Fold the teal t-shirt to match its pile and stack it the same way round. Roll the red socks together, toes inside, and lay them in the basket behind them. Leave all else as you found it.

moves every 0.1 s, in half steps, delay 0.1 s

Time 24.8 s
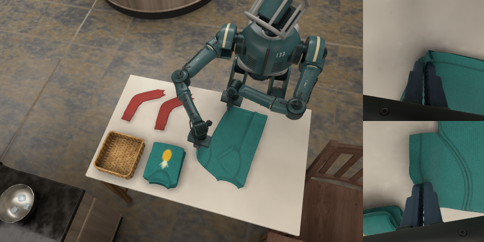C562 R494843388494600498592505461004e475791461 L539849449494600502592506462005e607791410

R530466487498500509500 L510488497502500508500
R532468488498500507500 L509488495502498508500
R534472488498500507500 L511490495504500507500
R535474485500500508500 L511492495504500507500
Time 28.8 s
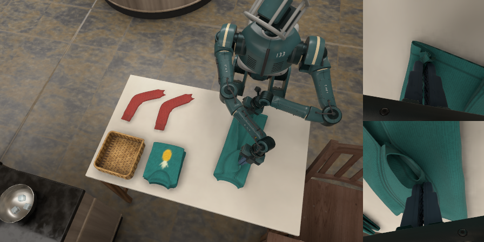C562 R546847366457590493582536456003e533790435 L555848442457588518581547466005e649802404

L501498496499500498500
R505498496496498493500 L505498494495500489500
R511498495489496484500e456492500 L509500495490500480500
R516500491483494478500 L513502494488500472500
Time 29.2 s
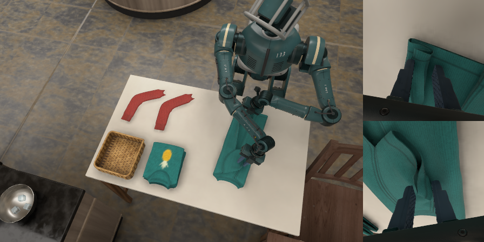C562 R546846365460591491583532456029e532790435 L556848441461591516584542465029e648801404

R521504487480490475500 L519504492489500470500
R529506485480490475500 L526504488489500470500
R530504483480490475500 L530502487487500470500
R535502483481490477500 L532502488488500472500
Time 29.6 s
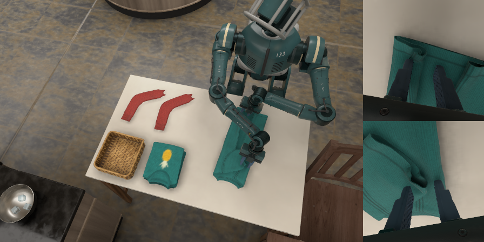C562 R551847363477594475590511458030e520790436 L560849439481598507590520462030e639795403

R533500486481490478500 L534500488491500476500
R533496486484490480500 L533496486492500481500
R530490487486490481500 L531490487494500485500
R524478495490494486500 L531478487
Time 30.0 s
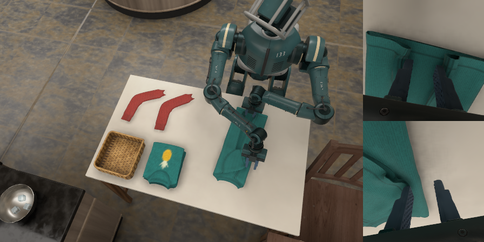C562 R558847359494592462593492464030e514793438 L567848436497600500592503461030e636790402

R514464506494498493500 L533464486
R507446525e476472503 L540448486
R499440540502500501500e470462505 L539440484
R496460530e480476504 L524458491
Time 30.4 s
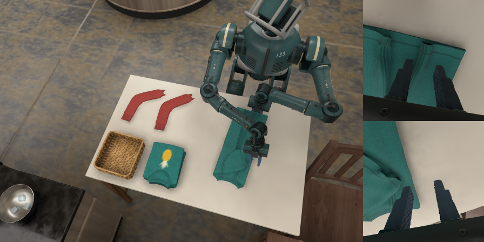C562 R561838362499591458593486467030e510791439 L575840433499600500592500461030e642785402

R497486511502500501500
R498500501502500501500
hold
R499500502500498500504 L502500499500498500504
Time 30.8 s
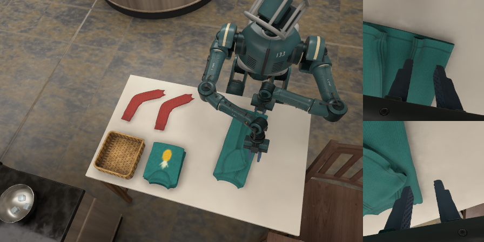C562 R561834365498592460593487466030e508788439 L577836433500600500592500461030e646782402

R487500519502490501500 L509498495500488500500
R473498535506480505500 L517496493502476501500
R465494544506476507500 L521496492503470503500
R465494544506474507500 L523498493503470503500
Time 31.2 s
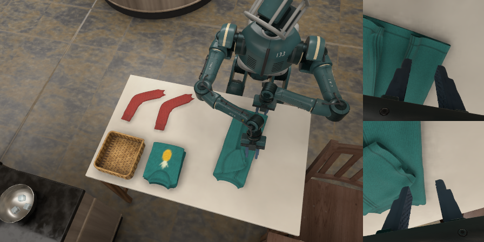C562 R556834371500593462597491478034e500788442 L580835431498600501597502475034e650782402

R467496543506474507500 L523498493502470501500
R465496544506474505500 L523496493502470501500
R465496544506474505500 L522496491502470501500
R465496544506474507500 L522496491503468503500
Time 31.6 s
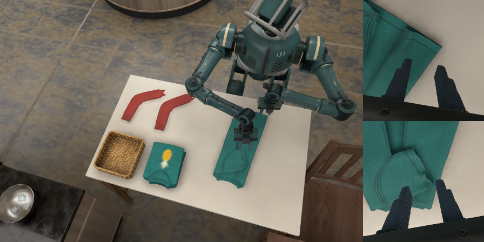C562 R549833379503594466600494494034e492788446 L584835430497600502600503494034e655782403

R467496545506474507500 L522496491503468503500
R467494543506476507500 L522496491502470501500
R465494544506476507500e463490530 L521496492502470501500
R465494544506474507500e462486532 L521498492502470501500
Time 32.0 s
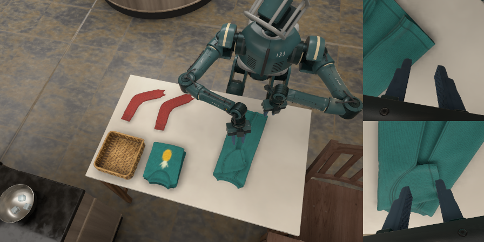C562 R541831390505595471599499515034e482787454 L589834428494600503598505520034e665782405

R465496544506474505500 L522498491502470501500e532492509
R469496545507474504500 L521498492502470501500e528492510
R486498552506472505500 L508500498503472503500
R504506562506470505500 L497508503502474501500
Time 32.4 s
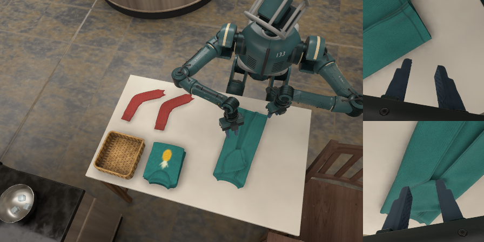C562 R536830398507597475595501532034e476785459 L593833426492600503592506539034e670782406

R513508565505468503500 L491510505502474501500
R515506566505468503500 L490510507504474501500
R515506566505468503500 L490510507504474501500
R515506566503468503500 L489510505504474501500
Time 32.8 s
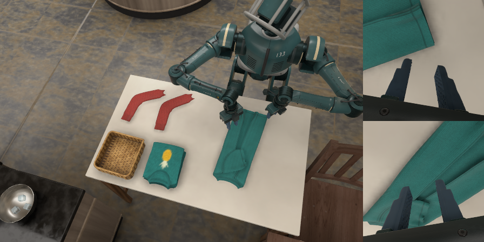C562 R539832412510597480585502553034e472786464 L591835428491599505583505556034e669783406

R513506565503468503500 L491510505502474501500
R514506567505468503500 L492510507502474501500
R515506566505468503500 L490510507504474501500
R515508564505468503500 L490510507504474501500
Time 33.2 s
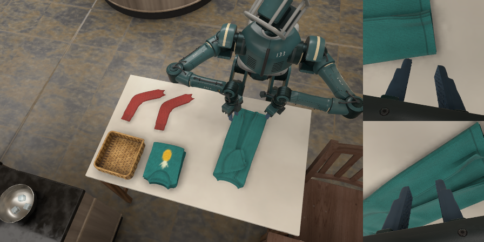C562 R542833426512598485570502572034e469786468 L589838429489599505570504571034e668785406

R513508565505468503500 L491512505502474501500
R515508564505468503500 L491512505502474501500
R524516551504474501500e505504494 L489510505504474501500
R534528536502478501500e515510479 L490510507504474501500
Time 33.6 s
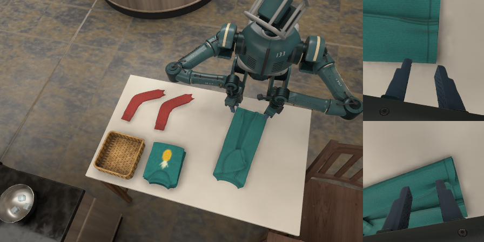C562 R545834440513599491551501586034e467787470 L587840430488599506555502583034e666787405

R538536528502480499500e520516475 L492510507504474501500
R537534525502482499500 L491510505502476501500
R522520517502490499500 L492506502501484502500
R508506506
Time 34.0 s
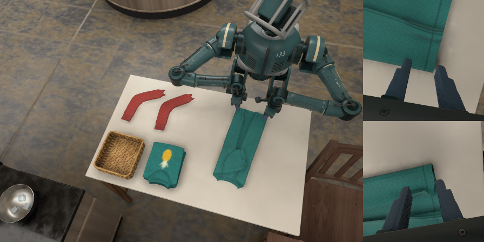C562 R553841446514599494539500592034e471790466 L585842431486599506539500592034e664788405

L500500500500500500500
hold
R499504498 L500502500
R499518496501500502500 L500516500499500498500
R498532494501500504500 L501530502499500496500
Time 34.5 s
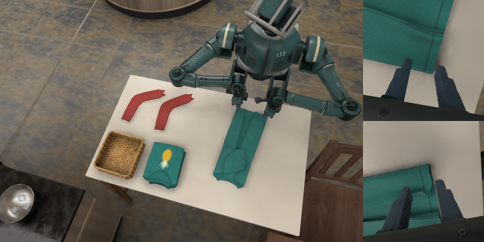C562 R553842446514599494539500592034e472791465 L585842431486599506538500592034e664789405

R498536494502500506500 L499534502498500494500
R499530496502500506500 L498530501498500494500
R499524496 L500524500
R499518496501500502500 L500518500499500498500
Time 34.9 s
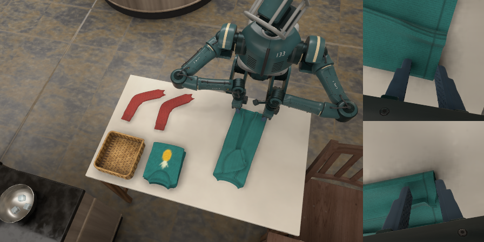C562 R552849445510599496539500592034e474795464 L584849432490599505538499592034e661793405

R499514498 L500512500498500499500
R500508500 L500508500
R500504500
R499504498
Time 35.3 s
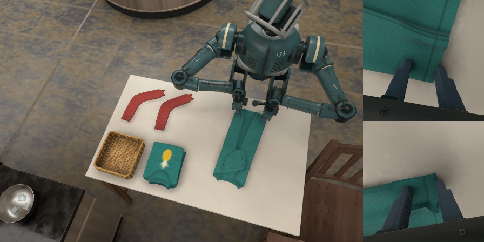C562 R552851444510599496539500592034e474796464 L584851432490599504538500592034e661793405

hold
hold
R499502496501500502493 L499506496502500499493
R498502492 L498506494
R495502491502500499493 L496506493500500500493
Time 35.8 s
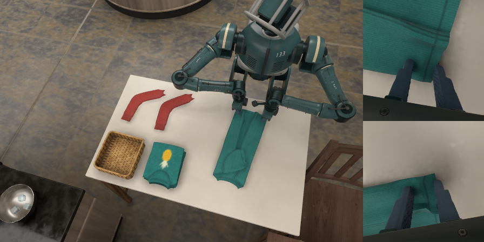C562 R552851444509599496539500592028e474795463 L584851431491599504538500592027e661793405

R495502491 L495506491
R495502491500500500493 L497506490500500500493
R497502490 L497504490
R498502494500500500494 L498506494500500500494
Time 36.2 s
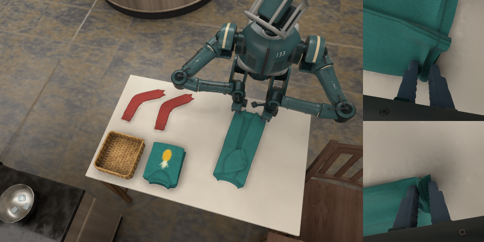C562 R552851442509599496539500592016e474795463 L583851430491599504538500592016e660793405

hold
R500502500500500500496 L499504498500500500496
hold
R500502500500500500497 L502506499500500500497
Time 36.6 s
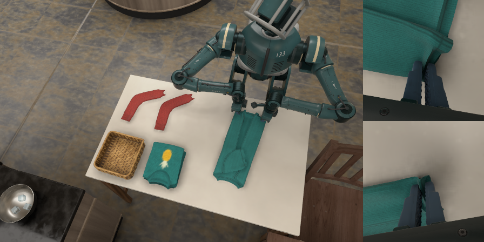C562 R551851442509599496539500592008e474795463 L583851429491599504538500592006e660793404

hold
hold
hold
R497480497498500499500 L499484496501500502500
R495460491 L497464490499500504504e506474498
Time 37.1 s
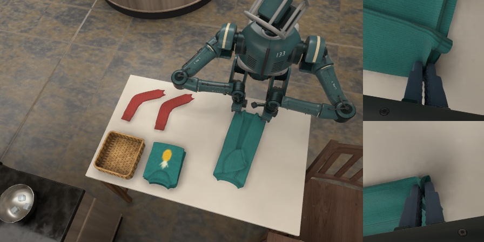C562 R551851442510599496539500592007e474795463 L583851429490599504538500592005e660793405

R494452487496500499500 L494454487
R495454485 L494456485497500503500
R493456483496500501500 L493458483496500501500
R493458483496500501500 L492458481496500501500
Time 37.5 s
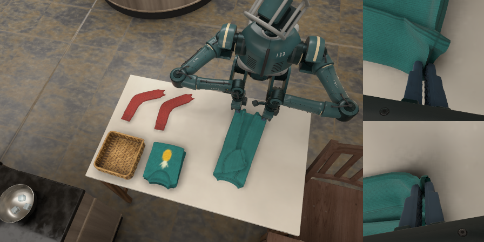C562 R550842439510599494539502592006e473791464 L582842427488599503538502592005e661788404

R492460481496500501500 L492458479496500501500
R491462478 L491460476496500501500
R490462474497500503500 L488462474496500501500
R488462474 L488464472496500501500
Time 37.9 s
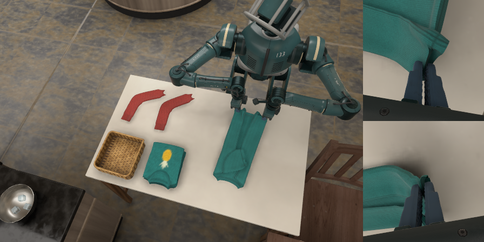C562 R549833435509599491539505592006e472786463 L581834422487599500538505592005e661783404

R488464472496500501500e499474498 L487464470496500501500
R487466470496500501500 L487466469496500501500
R488468468494500502500 L488468468494500502500
R488470466 L486468467495500504500
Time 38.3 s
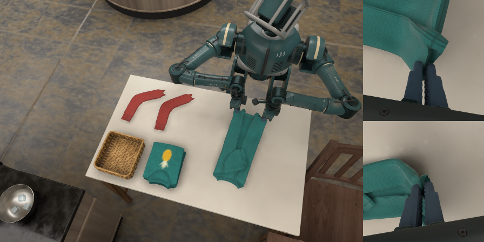C562 R546825428508599488539508592006e473780463 L577825415486599497538508592005e659778403

R485472465497500503500 L485470465497500503500
R485472463497500503500 L485472463496500501500
R484474461497500503500 L484474461494500502500
R484476459494500502500 L484476459494500502500
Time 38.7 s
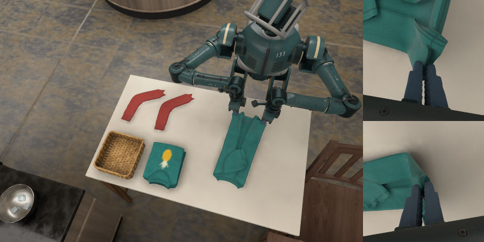C562 R543819422506599485538511592006e473778462 L575820409485599494538511592005e657776403

R484478459494500502500 L483478457494500502500
R484480459494500502500 L483480457494500502500
R484484459494500502500 L483484457
R482486460 L482488460497500503500
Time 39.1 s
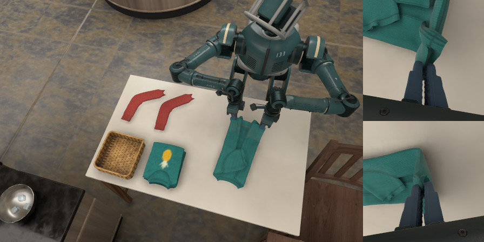C562 R539814412505598481538515591005e474776461 L571814399483598490538515591005e653774403

R488492474498500501500 L488492474
hold
L499498498498500501500
R500500500 L500500500
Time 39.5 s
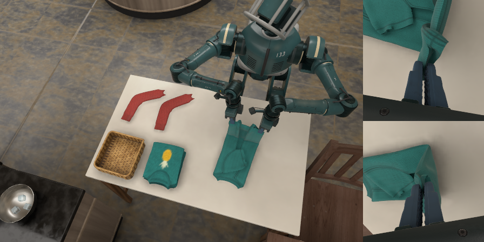C562 R537813407505598480538517591005e475775461 L569813394482598489538517591005e652773403

hold
hold
hold
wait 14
R492496481498500501500 L492496481498500501500
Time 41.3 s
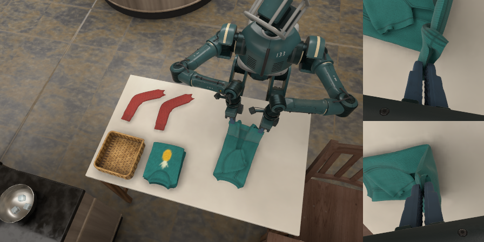C562 R537813407505598480538517591005e475775461 L569813394482598489538517591005e652773403

R485492463496500501500 L484492461496500501500
R480492454494500502500 L480494454496500501500
R482494453e507492494 L480496454494500502500
R483496455495500504500 L482496453494500502500
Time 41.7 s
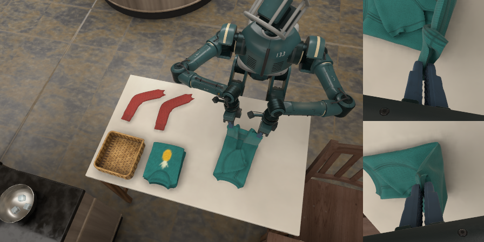C562 R534811400504597477538519591005e476775460 L565812387482597487538519591005e650773402

R483498455495500504500 L482498453494500502500
R481502456494500502500 L482502453
R481506456496500501500 L481506456495500504500
R481508456496500501500 L483508455
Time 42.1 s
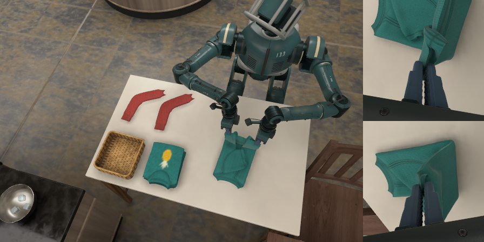C562 R530811391502597475537523590005e478774458 L561812377481597484538522590005e645773402

R483508455494500502500 L483510457494500502500
R483512457 L481512456
R483514457496500501500 L481514458496500501500
R482516460496502501500 L484516459496500501500
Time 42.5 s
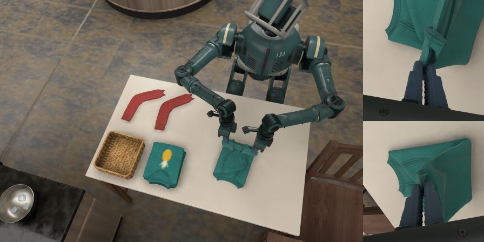C562 R526814381502596472537525589005e480776455 L557814367479596481537525589005e640774402

R484518461496500501500 L484518459496500501500
R484520461497500503500 L484520461496500501500
R485522463496500501500 L484522461497500503500
R485524465496500501500e512504490 L485524463497500503500
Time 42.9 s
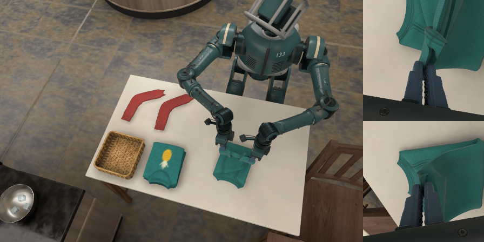C562 R522819372500595470537528589005e484778452 L553819358478595479537528588005e633776402

R485526465 L485526465
R486526467496500501500 L486528467496500501500
R487530469 L488530468
R487532470 L489532470
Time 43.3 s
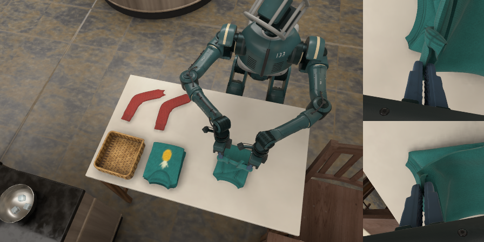C562 R519824366500595468537530588005e486779450 L551824351477595477537530588005e628779403

R490532472 L488532472
R488534474 L490532474
R491534476 L491534476
R491534478 L491536478
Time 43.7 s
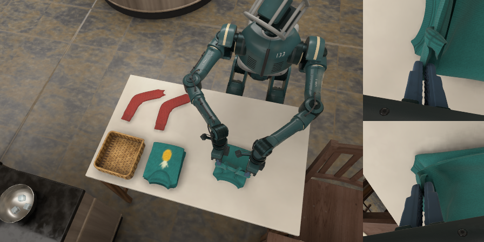C562 R517831360500595468537530588005e490783448 L548831346477595477537530588005e621782404

R492536481 L492538479
R491538484 L493538483
R494538485 L493536483500500500500
R496538487 L494538485
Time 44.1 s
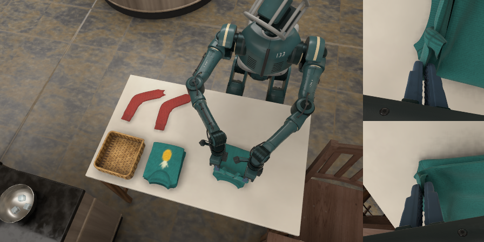C562 R515839356500595468537530588005e493787446 L547839342477595477537530588005e614786407

R495534489502502499500 L495536489502500499500
R496524493 L496522495e441500532
R499508496500500500500
R500500500 L502500499
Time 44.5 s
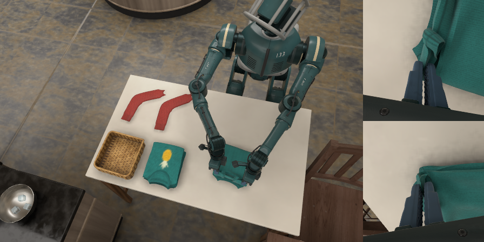C562 R514845354500595469537529588005e496790444 L546845340477595478537529588005e601787413

hold
hold
hold
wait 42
R502484506502500499500 L501484502e532498482
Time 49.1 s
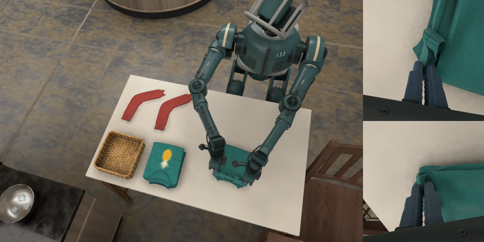C562 R515845354500595469537529588005e496790444 L546845340478595478537529588005e601787414

R503470510504500499500 L502470508e555494467
R505462515506500498500 L504462513e564488469
R506470521508500498500 L506470521
R505484524509500495500 L505482524502500499500
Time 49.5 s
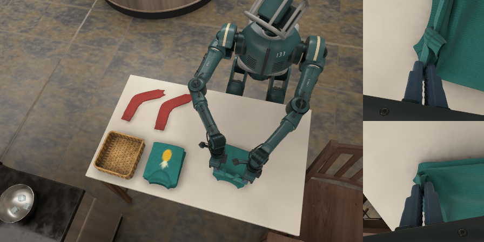C562 R515839356501596471537526589005e495787444 L546840342478595478537529588005e610786409

R504496522509500495500 L505496524504500499500
R503512516509500495500 L503512516507500496500
R500524508510500497500 L500526508507500496500
R498528501510500497500 L499530502508500498500
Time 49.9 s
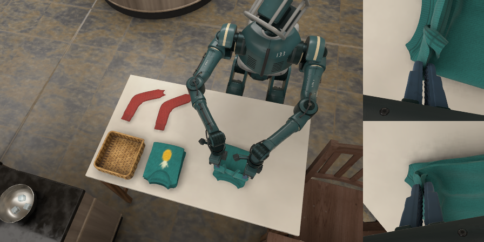C562 R516838361504597477538520590005e494787445 L548838346479596480537527589005e616785406

R499526498510500497500 L499526498506500498500
R499522498 L499520496
R499516498 L499516498
R499508498 L499510498
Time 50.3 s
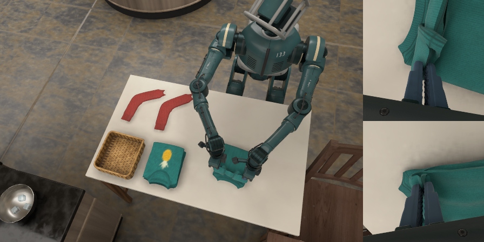C562 R516844360506598483538513591005e498789443 L547844346480597484537522590005e610787409

hold
hold
hold
hold
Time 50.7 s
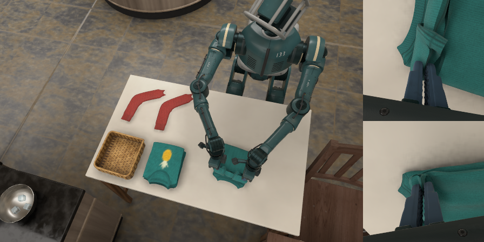C562 R516845360505598483538514591005e498789443 L547845346480597484537522590005e610788409

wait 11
R495480489496500501500 L495478491496500501500
R492458481492500502500 L492456481492500502500
R495438489492500502500e494466500 L495438489492500502500
R502434506494500502500e479462506 L501434504494500502500
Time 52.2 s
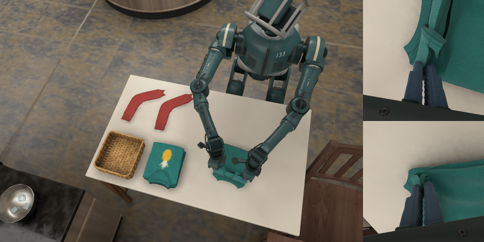C562 R515840358505598481538516591005e498787443 L546841344480596482537525589005e608786409

R508430519 L508432519
R513432531 L513432530
R516434541 L516432541502500499500
R521438550 L521438550504500499500
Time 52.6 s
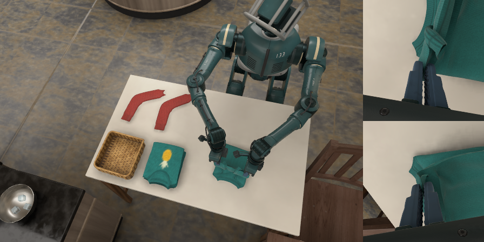C562 R516826361504597478538519590005e493780445 L547827347479595479537528589005e618780405

R526444559502500499500 L524444560506500498500
R528452565 L528452565508500498500
R529462571 L529460571
R530468574 L530468574506500498500
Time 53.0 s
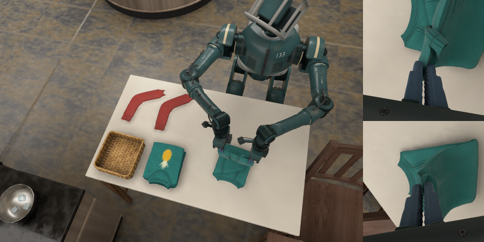C562 R522813375504597478538519590005e484775452 L553813361480596482537525590005e633773403

R531478576504498499500 L531478576506500498500
R531488576e474488524 L529488577506500498500
R531500576e474496524 L531500576508500498500
R531510576e479500521 L531508576
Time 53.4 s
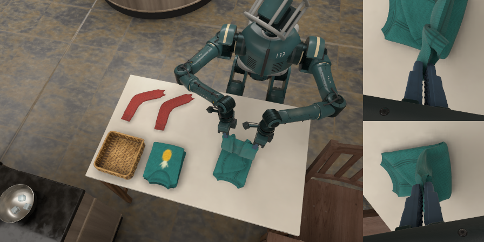C562 R529809391504598479538518591005e478773458 L560809377481597484537522590005e643771402

R530518573 L530518573506500498500
R528522567504500499500 L526522567505500496500
R525524557 L521524558507500496500
R519524544506500498500 L517524545
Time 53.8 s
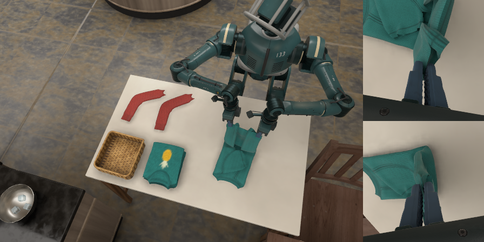C562 R535812406505598480538517591005e474775462 L566812391482598488538518591005e650773402

R512518528 L512518528504500499500
R505508511502500499500
R495500489 L495498489
R487494470 L487494470
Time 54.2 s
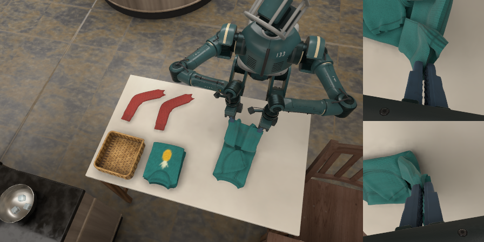C562 R537815411505598481538515591005e474777462 L568815396483598490538516591005e652774402

R483492455 L481492456
R480492447498500501500 L478494448496500501500
R476498440496500501500 L476498440495500504500
R473504437 L475504437495500504500
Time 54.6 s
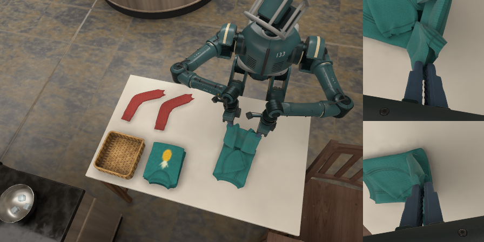C562 R534814402505598482538515591005e475776460 L565814388483598490538516591005e648774402

R473512437 L475512437494500502500
R474514439498500501500 L474516439494500502500
R476518440496500501500e518502482 L475520443494500502500
R477524442e516504485 L477524444494500502500
